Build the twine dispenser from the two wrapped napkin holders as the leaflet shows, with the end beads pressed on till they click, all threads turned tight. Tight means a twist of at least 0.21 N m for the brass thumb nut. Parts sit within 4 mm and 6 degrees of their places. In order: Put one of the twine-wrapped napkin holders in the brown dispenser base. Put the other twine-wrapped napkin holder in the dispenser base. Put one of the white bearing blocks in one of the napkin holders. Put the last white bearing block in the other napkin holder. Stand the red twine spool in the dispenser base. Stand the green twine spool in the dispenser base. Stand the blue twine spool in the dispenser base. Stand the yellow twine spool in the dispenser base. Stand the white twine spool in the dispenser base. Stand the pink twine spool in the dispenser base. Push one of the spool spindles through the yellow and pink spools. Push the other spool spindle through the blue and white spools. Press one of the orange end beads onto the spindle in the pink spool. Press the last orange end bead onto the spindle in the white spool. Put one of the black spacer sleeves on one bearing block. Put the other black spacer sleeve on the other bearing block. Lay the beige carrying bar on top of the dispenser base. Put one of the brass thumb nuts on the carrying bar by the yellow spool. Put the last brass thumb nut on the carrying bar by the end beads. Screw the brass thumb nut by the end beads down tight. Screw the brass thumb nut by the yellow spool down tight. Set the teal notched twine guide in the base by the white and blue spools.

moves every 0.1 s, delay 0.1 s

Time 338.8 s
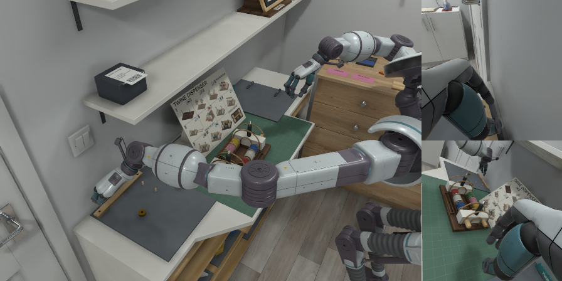C539 R599703593484598494407482469028t521534653i530582655m506582654e734674652 L392740469457587524549501587015t522467653i523416655m508446593e534686431

L497521502
L498514501
L499508499
L501507499
L504504499500498500500
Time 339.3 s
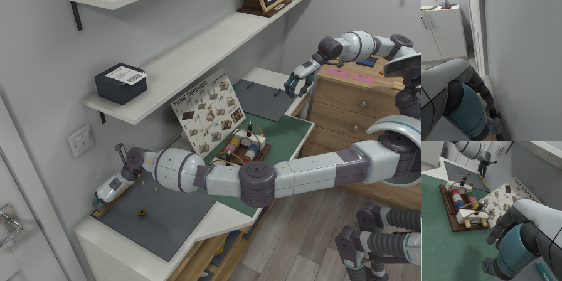C539 R599703593484598494406482469028t521534653i530582655m506582654e734674652 L391748469457587524549501587015t522467653i523416655m508446593e533689433

L509503497500495500500t498501501e501497493
L513502495500492500500t498499500i500502500m500500499e502496490
L516502493500491500500t498496499i500506499m500500497e503495488
L516502493500491500500t498494499i500507499m500501496
L516502492499490499500t498496499i500504499m500500496
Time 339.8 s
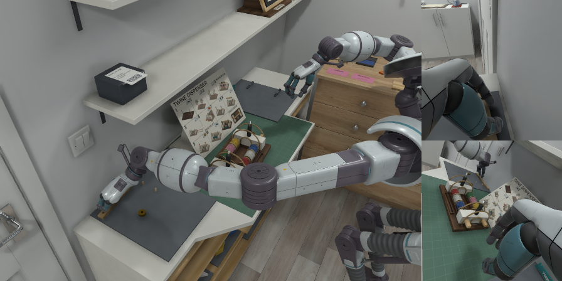C539 R599703593484598494407482469028t521534653i530582655m506582654e734674652 L395749468454587520541500591013t523465653i523419654m508446592e534688429

L516502493499490499500t499500500i500499500m500500496
L516501494500490499500t498507501i499494501m500500503
L517500494500490500500t498508502
L516500494500491500500m500500503
L510500496t500501500m500499502
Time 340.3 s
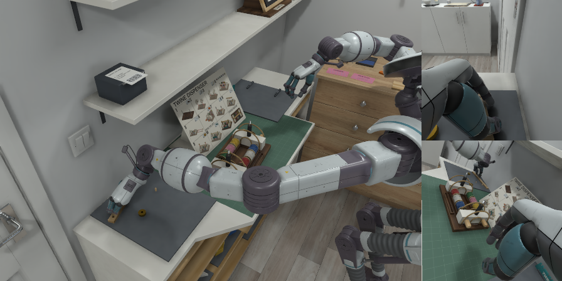C539 R599703593484598494407482469028t521534653i530582655m506582654e734674652 L403749464451587512525500597014t521467653i523418655m508446591e535687425

L504500498500498499500
hold
Lt500499500
hold
L500494500
